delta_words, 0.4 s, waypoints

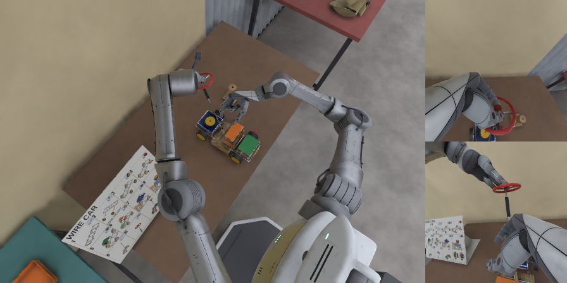R 76 932 484, -45 64 -62, -81 0 58, 24, tips 14 23 134, 17 79 136, 7 47 80, -11 43 71. L -35 818 590, 59 71 38, 78 -38 -49, 4, tips 16 -36 134, 17 -64 135, 7 -49 68, -11 -47 60. Base. Camera 1204, 1 93 38, 100 -1 0

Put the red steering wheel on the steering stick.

R left 1 tipaway 0 close 1t500500500i500500500m500500500r500500500 L left 1 down 3 away 1 tipaway 1 close 4t501486496i502514495m500500500r500501500 B500500500
